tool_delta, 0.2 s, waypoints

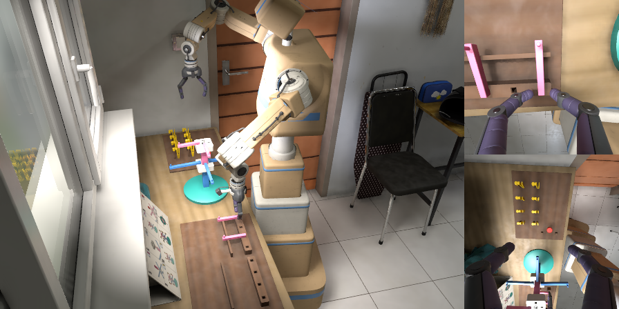R -192 828 1714, 0 100 0, 97 0 24, 90, tips 0 -53 146, 0 53 147. L 15 1118 1201, 0 100 0, -20 0 98, 27, tips 0 22 146, 0 -21 146. Base. Camera 1177, 0 57 82, 100 1 0

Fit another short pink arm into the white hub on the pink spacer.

R500500500500500500499t500499500i500500500 L500501509500500500501 B500500500
